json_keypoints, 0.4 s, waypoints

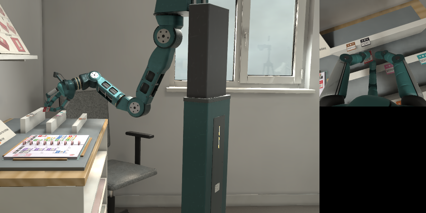R 601 203 976, 65 33 -68, -4 -88 -47, 16, tips 0 -16 152, 13 7 151, -15 9 152. Base. Camera -799 1478 1205, 52 -84 -12, -85 -53 2
{"arm": {"points": [522.7, 163.2, 1058.1, 601.5, 218.7, 984.5, 600.1, 187.1, 967.8], "thumb": [0.0, -16.1, 151.7], "index": [12.9, 7.4, 151.0], "middle": [-15.1, 8.7, 151.6]}, "base": [0.0, 0.0, 0.000]}

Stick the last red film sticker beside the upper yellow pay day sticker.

{"arm": {"points": [452.5, 225.2, 1053.7, 524.7, 279.9, 973.0, 519.9, 249.9, 956.0], "thumb": [0.0, -16.0, 151.7], "index": [12.1, 6.6, 151.0], "middle": [-14.3, 8.8, 150.8]}}
